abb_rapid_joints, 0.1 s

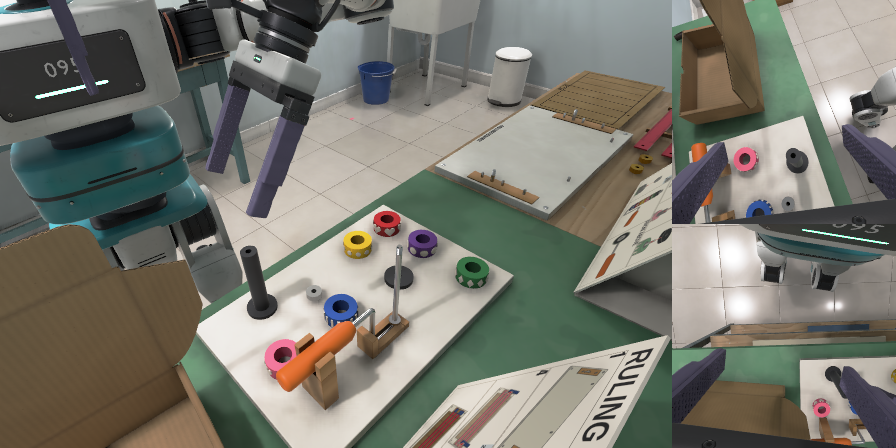R joints 142 22 -93 99 -40 98 -100, 301 -49 380, 0 0 -100, 0 100 0, 128. L joints 106 56 -86 107 121 -76 143, 436 131 261, 5 -53 -84, -100 -2 -5, 128. Torso joints 344. Base. Camera 889 10 549, -67 39 -63, 54 84 -5
T_ROB_R: MoveAbsJ [141.6,21.5,-93.0,98.5,-40.0,98.2,-100.5], vmax, fine, tool0;
T_ROB_R: g_MoveTo 128.0;
T_ROB_L: MoveAbsJ [105.9,56.2,-85.7,106.8,120.7,-76.3,143.3], vmax, fine, tool0;
T_ROB_L: g_MoveTo 128.0;
Set_torso [344.5];
Set_base [0.0,0.0,0.0];

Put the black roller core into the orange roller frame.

T_ROB_R: MoveAbsJ [141.6,21.6,-93.0,98.5,-39.9,98.2,-100.5], vmax, fine, tool0;
T_ROB_L: MoveAbsJ [110.5,52.7,-90.9,106.6,120.1,-77.0,148.2], vmax, fine, tool0;
